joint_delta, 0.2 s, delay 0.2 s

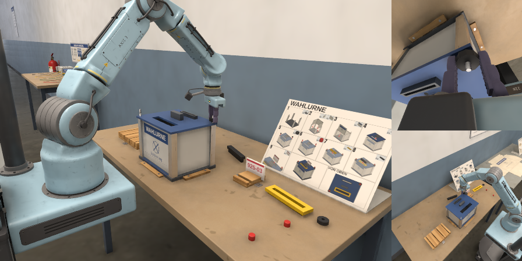R joints -17 38 -15 96 -2 55 -1, 596 71 1010, 0 0 -100, -29 -96 0, 30. Torso joints 588. Camera -97 -738 1297, 58 76 -31, 80 -60 1

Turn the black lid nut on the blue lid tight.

R418534349478613548924470
